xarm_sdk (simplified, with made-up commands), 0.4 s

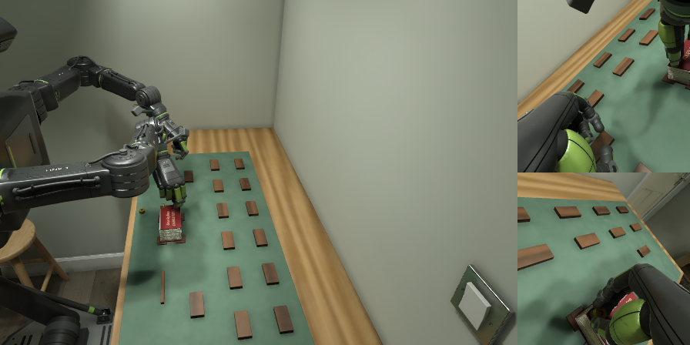R 447 47 900, 1 1 -100, 45 -89 0, 8, tips 16 36 124, 24 59 126, 6 59 125, -10 43 56, -22 42 51. L 440 251 923, -9 -18 -98, -89 45 0, 9, tips 18 -30 107, 18 -64 108, 7 -43 74, -10 -40 66, -21 -39 59. Base. Camera 482 -882 1587, 19 82 -53, 98 -19 6
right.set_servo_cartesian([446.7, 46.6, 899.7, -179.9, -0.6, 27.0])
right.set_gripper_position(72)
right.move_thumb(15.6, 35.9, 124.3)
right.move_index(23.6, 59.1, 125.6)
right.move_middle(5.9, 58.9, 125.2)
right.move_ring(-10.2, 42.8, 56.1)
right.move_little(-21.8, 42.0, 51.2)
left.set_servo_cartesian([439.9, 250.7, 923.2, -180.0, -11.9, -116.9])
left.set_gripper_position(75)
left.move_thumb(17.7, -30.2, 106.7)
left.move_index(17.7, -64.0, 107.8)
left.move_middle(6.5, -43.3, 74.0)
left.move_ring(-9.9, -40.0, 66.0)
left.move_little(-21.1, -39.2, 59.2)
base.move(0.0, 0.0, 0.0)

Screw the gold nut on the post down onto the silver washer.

right.set_servo_cartesian([446.8, 46.7, 898.7, -179.8, -0.1, 1.2])
right.set_gripper_position(0)
right.move_thumb(17.7, 47.8, 120.4)
right.move_index(21.8, 50.7, 122.9)
right.move_middle(5.8, 51.9, 122.4)
right.move_ring(-10.5, 42.3, 55.8)
right.move_little(-21.1, 41.2, 51.8)
left.set_servo_cartesian([439.6, 251.1, 923.3, -179.9, -12.0, -116.9])
left.set_gripper_position(77)
left.move_thumb(17.8, -29.8, 107.3)
left.move_index(17.7, -63.9, 107.7)
left.move_middle(6.5, -43.4, 74.1)
left.move_ring(-9.9, -40.1, 66.0)
left.move_little(-21.3, -39.6, 58.9)
base.move(0.0, -0.1, 0.0)
